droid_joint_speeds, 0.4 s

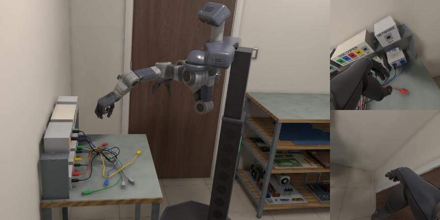R joints 27 5 -3 128 14 -98 -17, 390 -280 133, 0 0 -100, 100 0 0, 96, tips 15 -12 123, 21 106 124, 4 106 125, -13 107 122, -28 104 102. L joints -38 80 92 109 -52 -65 -37, 498 337 177, 9 -12 -99, -79 -62 0, 22, tips 15 -28 124, 23 -65 126, 6 -65 125, -10 -40 66, -21 -39 59. Torso joints 661. Base. Camera -224 1760 834, 26 -90 -36, -95 -30 8

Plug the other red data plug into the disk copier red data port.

[0.00, 0.00, 0.00, 0.00, 0.00, 0.00, 0.00, 0.00, 0.000, 0.000, 0.000, 0.000, 0.000, 0.000, 0.000, 0.000, 0.000, 0.000, 0.000, 0.000, 0.000, 0.000, 0.000, 0.16, -0.34, 0.20, -0.18, 0.59, -0.19, -0.79, 0.77, 0.000, 0.000, 0.000, 0.000, 0.000, 0.000, 0.000, 0.000, 0.000, 0.000, 0.000, 0.000, 0.000, 0.000, 0.000, -0.001, 0.000, 0.000, 0.000]
